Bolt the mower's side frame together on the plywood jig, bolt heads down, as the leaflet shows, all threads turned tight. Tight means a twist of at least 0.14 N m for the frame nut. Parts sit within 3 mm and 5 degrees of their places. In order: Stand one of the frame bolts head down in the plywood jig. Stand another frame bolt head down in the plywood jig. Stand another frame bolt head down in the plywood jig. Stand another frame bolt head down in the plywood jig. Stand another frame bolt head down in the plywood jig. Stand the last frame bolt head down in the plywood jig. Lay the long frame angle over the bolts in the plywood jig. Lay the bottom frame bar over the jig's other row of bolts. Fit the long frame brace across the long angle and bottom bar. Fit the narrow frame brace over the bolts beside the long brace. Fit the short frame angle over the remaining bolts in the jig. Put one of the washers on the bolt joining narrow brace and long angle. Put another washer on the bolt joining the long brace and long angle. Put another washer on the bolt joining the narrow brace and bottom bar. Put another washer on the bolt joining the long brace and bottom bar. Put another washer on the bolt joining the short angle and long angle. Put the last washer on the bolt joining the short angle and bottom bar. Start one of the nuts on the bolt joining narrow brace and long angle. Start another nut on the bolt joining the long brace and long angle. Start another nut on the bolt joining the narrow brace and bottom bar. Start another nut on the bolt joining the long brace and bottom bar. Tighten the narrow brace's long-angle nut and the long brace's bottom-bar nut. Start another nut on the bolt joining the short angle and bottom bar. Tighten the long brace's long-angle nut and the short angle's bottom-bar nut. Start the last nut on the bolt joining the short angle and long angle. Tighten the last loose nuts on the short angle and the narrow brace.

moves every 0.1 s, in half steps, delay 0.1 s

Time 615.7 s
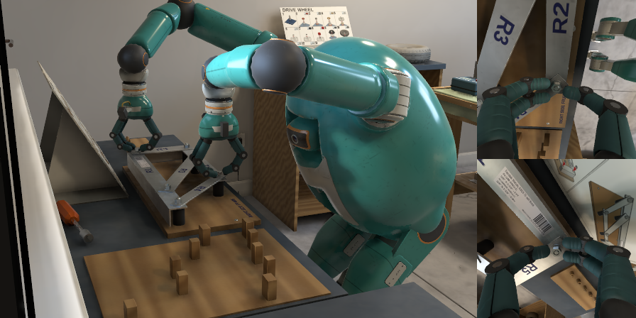C517 R436610618500600500400500509017t500482629i512516630m488516631e459528685 L489611574500600500588500547017t500517630i512483631m488484630e517538505

R504500501500392500500e497510505 L503500503500394500500e502482506
R502500501500392500500 L501500504500394500500
R503500503500392500500 L502500506500394500500
R504500505500392500500e498510509 L499500504500394500500e498484509
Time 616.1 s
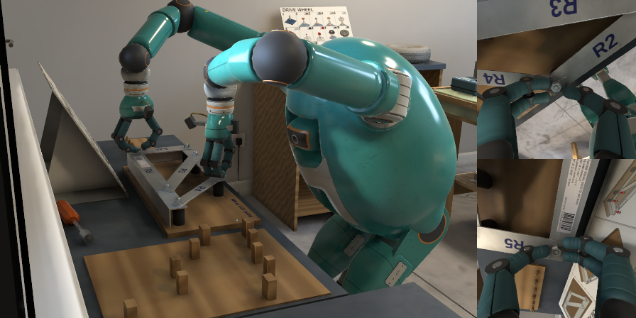C517 R437610618500600500426500433017t500482629i512516630m488516631e458530687 L490611575500600500528500596017t500517630i512483631m488484630e517534507

R502500506500392500500 L497500505502394499500
R501500504501390502500 L497500505502392499500
R499502504501390502500e499508504 L499500504499392498500e500482513
R499500504500392500500 L497498505499394498500
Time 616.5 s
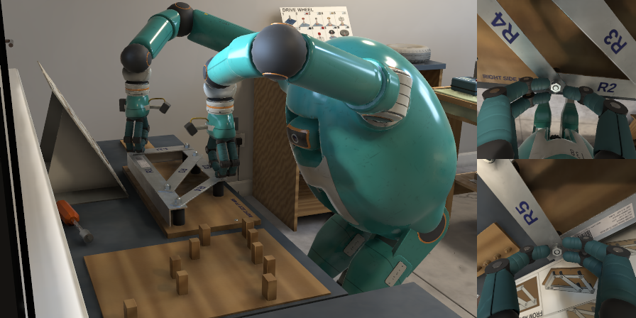C517 R437610619500600500498500400017t500482629i512516630m488516631e458533689 L489611576500600500450500586017t500517630i512483631m488484630e517532508

R499500504502392499500 L497500503500394500500
R497500503502390499500e499508502 L496500501500394500500e501480510
R497500503500392500500 L496500501500394500500
R497500503500392500500 L496500501500394500500
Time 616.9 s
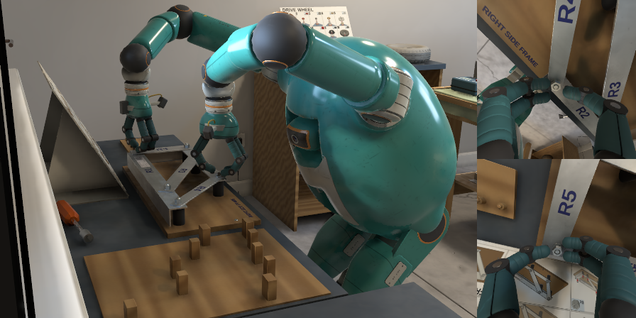C517 R437610620500600500565500424017t500482629i512516630m488516631e457535690 L489611577500600500406500533017t500517630i512483631m488484630e517527511

R495502504500390500500e499508502 L496500499499394498500e503482510
R494500500500390500500 L495500497499394498500
R496498499500392500500 L496500499500394500500
R498500499500392500500e498506499 L498500499500394500500e505478511
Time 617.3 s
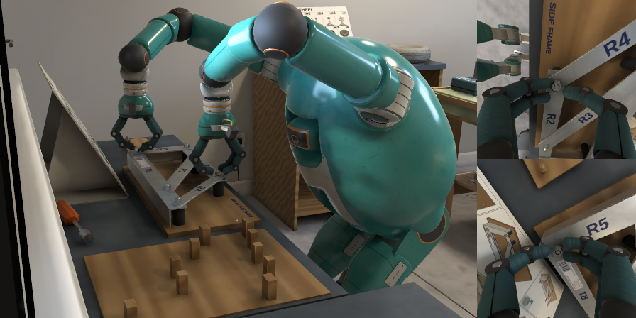C517 R436610620500600500600500506017t500482629i512516630m488516631e457537691 L488611576500600500416500446017t500517630i512483631m488484630e517523513

R495500497500400500500t500504500i500496500m500495499 L497500497500402500500t500495500i500505500m500504500
R498500499501436502500t500505501m500495500 L499500498500438500500t500494500m500505500
Rt500505500i500495500m500495500 Li500505500
Rt500504500i500495500m500495500 Lt500501500i500506500m500505500
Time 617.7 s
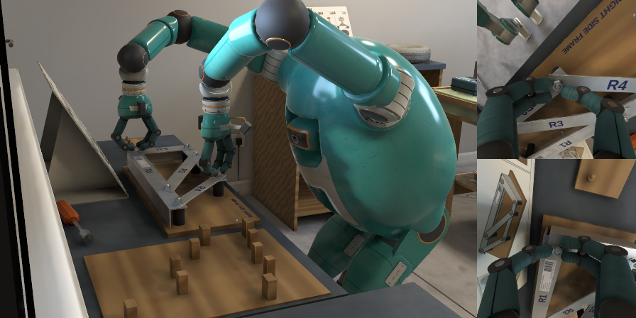C517 R435610620500600500580500561010t500486630i512513630m488513631e456539691 L487611576500600500458500409010t500514630i512487631m488487631e518520515

R500500500500500500500t500504500m500501500 L500500500500500500500i500505499m500505500
Rt500498500i500495501 Li500500499m500505500
Ri500495500m500501499 L500500500m500505500
Ri500495500 Lt500497498i500503498m500501499
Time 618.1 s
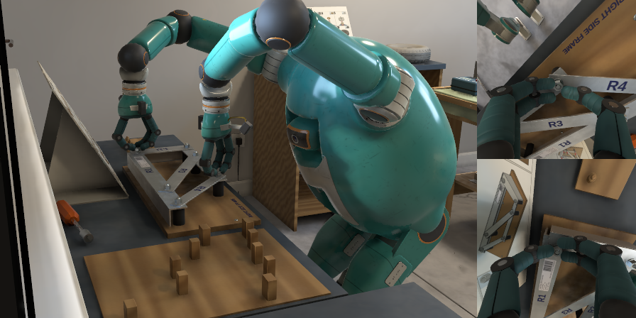C517 R435610620500600500579500561006t500487630i512508631m488513631e456539691 L487611576500600500459500409007t500515630i512489631m488493631e518520515

Rt500505497i500499498m500496498 Lt500493496i500507497m500502497
Rt500509496i500497497m500493497 Lt500490495i500509496m500504496
R500500500500506500500t500512494i500495496m500491496 L500500500500508500500t500494498i500506498m500502499
R500500500500542500500i500496497 L502500501500546500500t500496498m500500501
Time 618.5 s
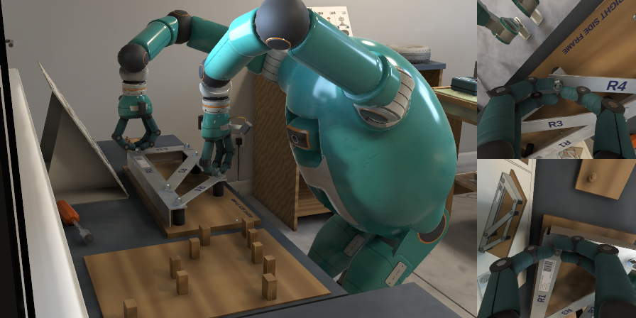C517 R435610620500600500580500560003t500488629i512504629m488513630e456539691 L487611576500600500458500409004t500513629i512489631m488496628e518520515

R502500501500582500500i500496498m500490495e502490499 L503502503500586500500e496516493
R504500501500600500500t500510494m500489494 L503502503500604500500
R506502500500604500500m500488494 L502502501500610500500t500495497i500507497m500500499
R506502500500604500500e502490499 L502502501500610500500t500494496i500508496m500501499e497518488
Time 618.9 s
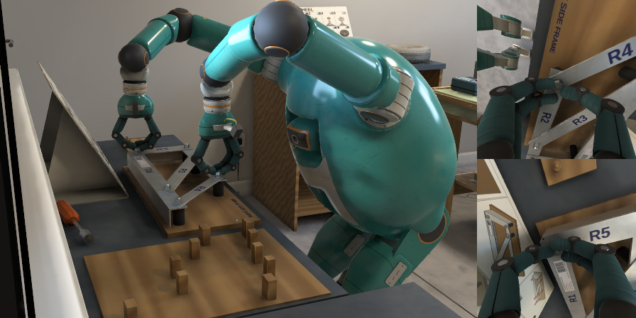C517 R436610620500600500600500504000t500490629i512501627m488514631e457537691 L488611576500600500412500452004t500513629i512489631m488495629e518523513

R506502498498602501500 L502502501501608502500t500493496i500509496m500502499
R505502496498602501500e503488497 L502502499501608502500i500510495m500502499
R503502497499602498500 L502502499500610500500t500492495i500511494m500503498
R503502495499602498500 L501502498500610500500t500492495i500512494e498516492
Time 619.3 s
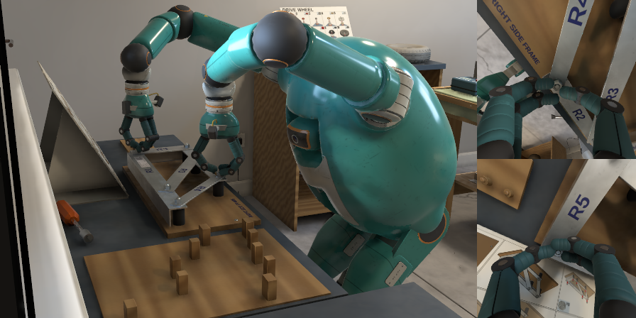C517 R437610620499600500574500433000t500490629i512501627m488514631e457535691 L489611577500600500405500531003t500513629i512489631m488497628e517527511

R502502493500604500500 L501502498500610500500
R500502494500602500500e501488489 L501502498501608502500
R500502492500602500500 L499502496502608501500e503514489
R498502492498604501500 L499502496502610499500
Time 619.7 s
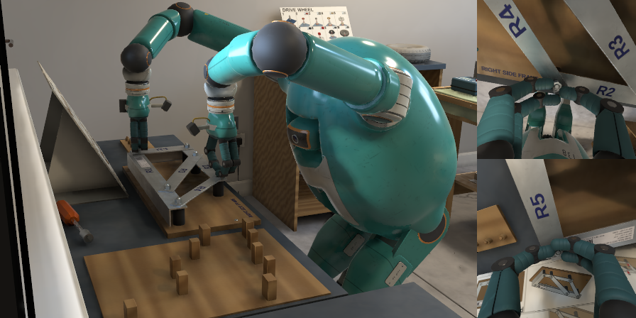C517 R437610620500600501507500400000t500490629i512501627m488514631e458533689 L490611576500600500459500591002t500512629i512488631m488499626e517531509

R496502493498604501500 L497502497500610500500
R496502493500602500500 L497502497500610500500e498516494
R494502493500602500500e501488489 L497502497500610500500
R493502496498602501500e503484491 L496502499500608500500
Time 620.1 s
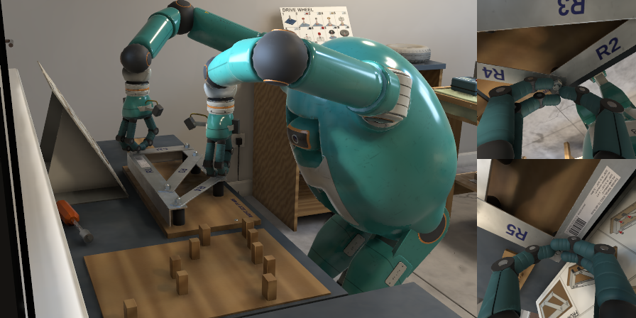C517 R437610619500600501434501424000t500490629i512501627m488514631e458532688 L490611575500600500539500592002t500512629i512488631m488499626e517534507

R493502496498604501500 L496502499500610500500
R491502497500604500500 L496502499502610499500
R491502498500604500500 L494502500502610499500e499512496
R492502500500602500500 L494502502500608500500i500513492
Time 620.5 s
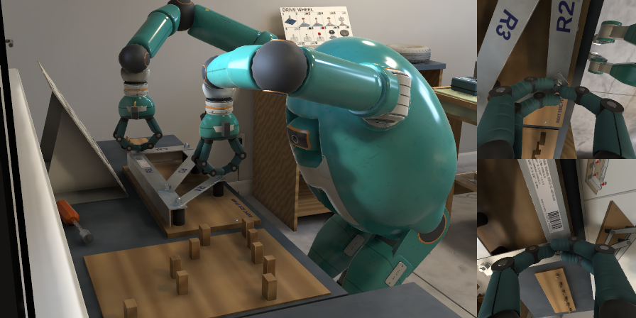C517 R437610618501600500401501483000t500490629i512501627m488514631e458529686 L489611574500600500590500543002t500512629i512488631m488499626e517538505

R492502500500602500500e504486493 L494502502500610500500t500491495i500514492m500502500
R492502502500602500500e506484492 L497502503500610500500
R493502504501602502500e505486494 L497502503500608500500
R495502504501604502500e505486496 L497502503500610500500
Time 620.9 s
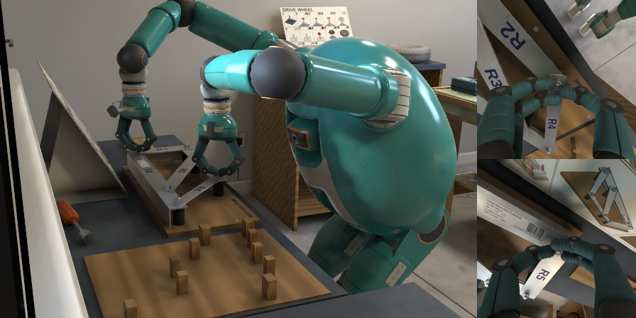C517 R436611618501600500423500564000t500490629i512501627m488514631e459526684 L488611574500600500589500454001t500512629i512488631m488500626e516541505

R495502506500604500500 L497502505500602500500t500493496i500511494
R497502505500602500500 L499502502500564500500t500498499i500504498
R497502505500596500500t500507496m500490495e507484496 L501502502500524500500t500501500i500499500m500499500
R499502504500560500500t500502499m500497499 Lt500502500i500498500m500497500
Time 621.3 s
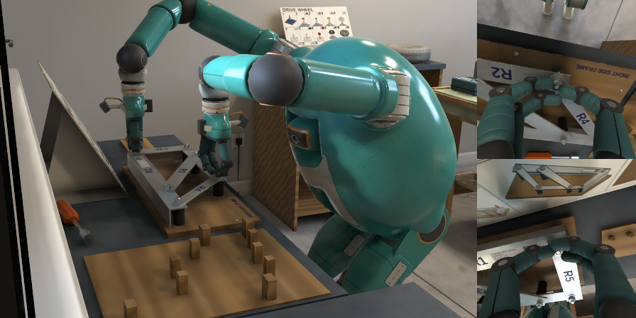C517 R435611619500600500490500600000t500490629i512501627m488514631e460524684 L487611575500600500548500412001t500512629i512488632m488501626e515543505

R501502502500522500500t500499500i500501500m500501500 Lt500504500i500496500m500496500
Rt500498500i500502500m500502500 Lt500505500i500495500m500495500
R501502502500498500500t500496500i500504500m500504500 Lt500505500i500495499m500488502
R500500500t500495500i500505500m500505500 Lt500502500i500498499m500488503
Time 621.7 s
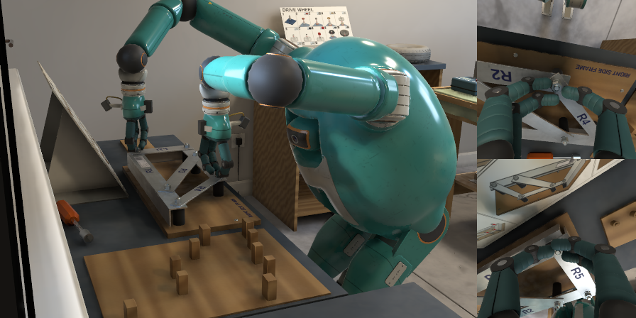C517 R435611619500600500509500600002t500489629i512501627m488514631e461522683 L487611575500600500547500412008t500516629i512485632m488497626e515543505

Rt500494500i500512502 Lm500490503
Rt500496500i500511503m500500499 Li500501500
R500500500t500498500i500509503 Lm500497502
Ri500505502
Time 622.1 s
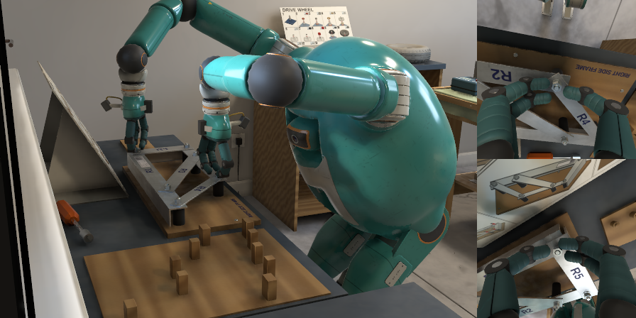C517 R435611619500600500508500600015t500483629i512511628m488518631e461522683 L487611575500600500547500412017t500518629i512483631m488486629e515543505

hold
R500500500500492500500i500502501m500499500 L500500500500492500500
R499500498500456500500 L501500498500454500500e502490501
R499500498500416500500 L503500495500414500500
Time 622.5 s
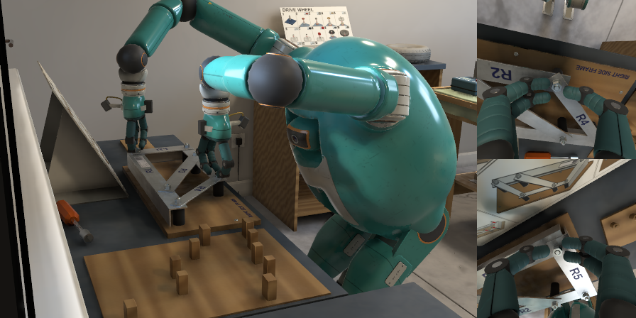C517 R435611619500600500501500600017t500482629i512516630m488517630e461522683 L487611575500600500554500416017t500518629i512483631m488484631e515543505

R501500496500398500500 L503500497500398500500
R503500497500394500500e495514504 L504500499500394500500e504484501
R503500497500392500500 L504500499500392500500
R504500499500392500500 L506500500500390500500
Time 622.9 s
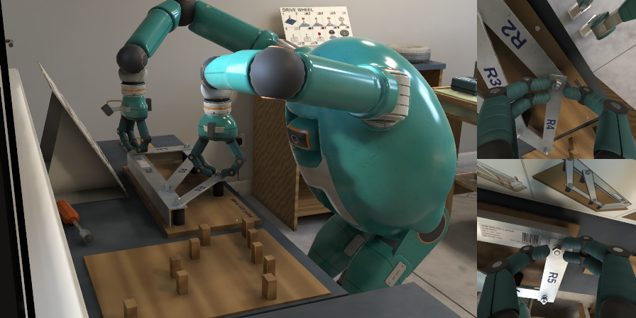C517 R435611618500600500432500573017t500482629i512516630m488516630e459526684 L488611574500600500597500476017t500518629i512484631m488484631e516540505

R504500499500392500500e497510505 L507500502499392498500e501482504
R504500499500392500500 L505500503502392499500
R504500501500392500500 L503500503500392500500
R504500501500392500500e498510507 L503500503500392500500
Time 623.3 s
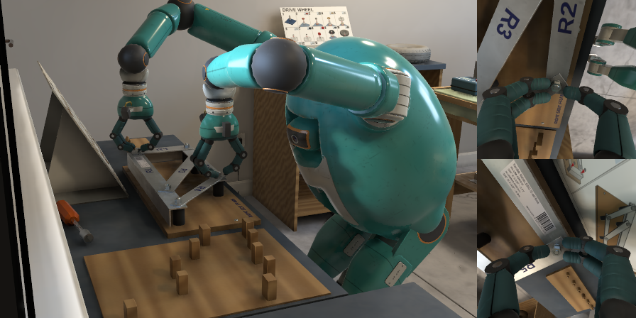C517 R436611618500600500400500500017t500482629i512516630m488516630e458528686 L489611574500600500584500555017t500518629i512484631m488484631e517537505

R504500501500392500500 L501500504500392500500e500482508
R505500503500394500500 L501500504500392500500
R503500503500392500500 L500500506500392500500
R501502504500392500500e498510507 L499500504500392500500e500484508
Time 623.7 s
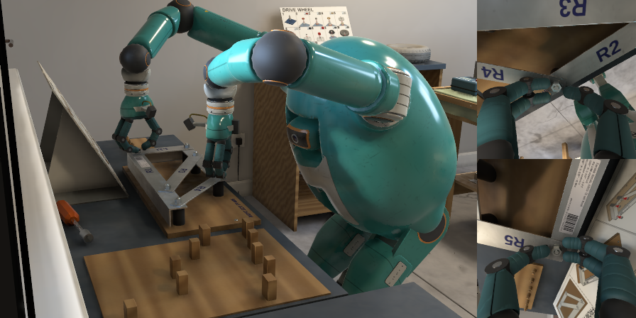C517 R437611618500600500431500428017t500482629i512516630m488516630e458531687 L490611575500600500518500598017t500518629i512484631m488484631e517534507

R501500504500392500500 L499498504502392499500
R502500506500394500500 L499500504502392499500
R500500506500394500500e500508506 L497500503500392500500e500482513
R497500505501394502500 L495500504499392498500
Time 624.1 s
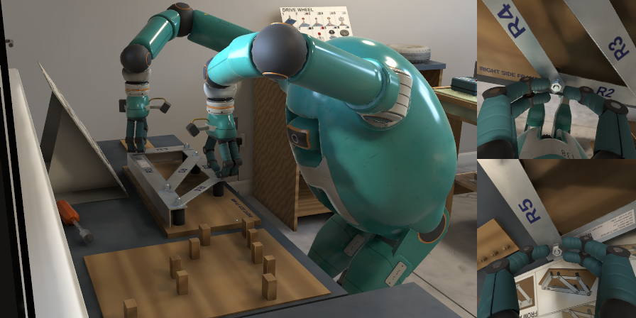C517 R437611619500600500505500400017t500482629i512516630m488516630e457533689 L489611576500600501440499580017t500518629i512484631m488484631e517532508

R497500503501392502500 L497500503499392498500
R497500503502392499500e499508502 L497500503500392500500e500482513
R497500503502394499500 L496500501500392500500
R497500503500392500500 L496500499500392500500e503478512
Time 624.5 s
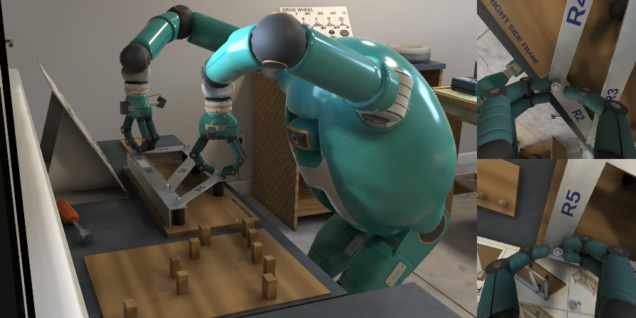C517 R436611620500600500576500435017t500482629i512516630m488516630e457535690 L488611577500600500401500511017t500518629i512484631m488484631e517527511

R496500501500392500500 L496500499500394500500
R496500499500392500500e498506501 L496500499500392500500
R496502499500394500500 L497500497501392498500
R496500499500402500500t500505500i500496500m500496500 L497500497501400498500t500495500i500505500m500504500
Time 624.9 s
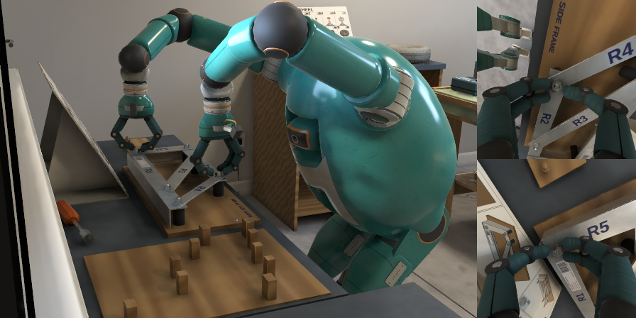C517 R436611621500600500599500510017t500482629i512516630m488516630e457537691 L487611576500600500424500436017t500518629i512484631m488484631e517523513

R498500499500438500500i500495500m500495500 L499500498500438500500m500505500e505484509
Rt500505500 L500500500t500495500i500505500m500505500
Rt500504500i500495500m500495500 Lt500496500i500505500m500505500
R500500500500500500500t500503500i500495500m500501500 L500500500500500500500t500502500i500505500m500505500
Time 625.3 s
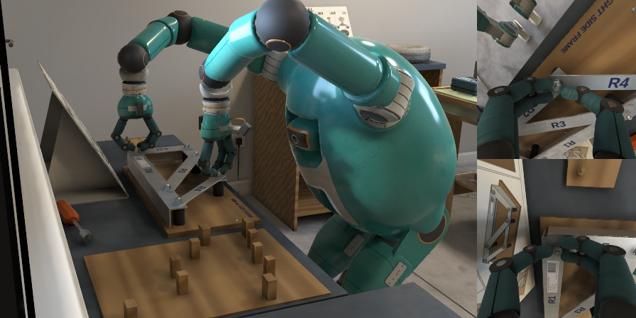C517 R435611620500600500589500546008t500487629i512512630m488513631e456539691 L487611576500600500453500412008t500514630i512488631m488489631e518520514

Rt500498500i500495500 Li500501500m500505500
Ri500495500 Li500500499m500505500
Rt500501499i500499499m500497499 Lt500495497i500503497m500502498
R500500500t500506497i500498498m500494498 Lt500491496i500507496m500503497
